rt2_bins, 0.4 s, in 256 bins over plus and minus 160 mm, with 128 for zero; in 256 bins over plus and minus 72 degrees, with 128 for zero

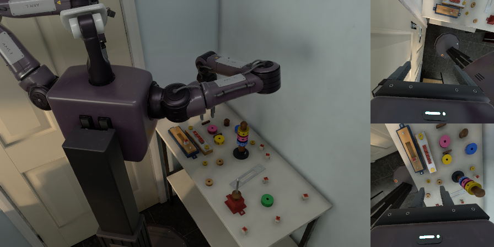R 381 -275 261, 0 0 -100, 43 -90 0, 39. L 323 140 584, 0 0 -100, -70 -71 0, 110. Base. Camera -671 -425 1227, 71 17 -69, 19 -98 -5

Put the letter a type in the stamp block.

0 124 99 101 128 128 73 167 128 128 128 128 128 128 0 128 128 128
